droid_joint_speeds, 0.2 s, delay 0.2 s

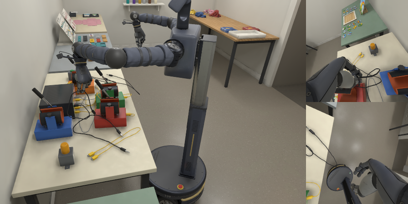R joints 87 70 -77 95 -81 113 -64, 441 -371 1132, -24 63 -74, -14 -78 -62, 28, tips 15 25 124, 24 68 126, 6 68 125, -10 40 66, -22 39 60. L joints 107 56 -111 91 -91 103 -8, 525 405 1098, 28 -9 -96, 70 -66 27, 0, tips 15 -39 126, 24 -52 126, 7 -52 126, -10 -43 56, -22 -42 51. Torso joints 797. Base. Camera -131 1376 1711, 20 -83 -52, -96 -26 4

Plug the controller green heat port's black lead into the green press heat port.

[0.00, 0.00, 0.00, -0.01, 0.00, 0.00, 0.00, 0.71, 0.000, 0.000, 0.000, 0.000, 0.000, 0.000, 0.000, 0.000, 0.000, 0.000, 0.000, 0.000, 0.000, 0.000, 0.000, -0.08, -0.53, 0.06, -0.50, 0.07, 0.10, 0.21, 1.00, 0.000, 0.000, 0.000, 0.000, 0.000, 0.000, 0.000, 0.000, 0.000, 0.000, 0.000, 0.000, 0.000, 0.000, 0.000, 0.000, 0.000, 0.000, 0.00]
